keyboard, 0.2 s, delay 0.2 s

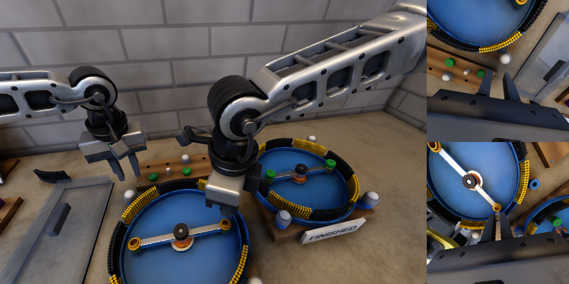R 27 311 194, 0 100 1, 30 -1 95, 11. L -201 328 292, -1 100 0, -92 -1 -38, 24. Base. Camera 447, 0 63 78, 100 0 0

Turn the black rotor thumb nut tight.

R> a1 f17 s2 j1 x3 L> d11 w12
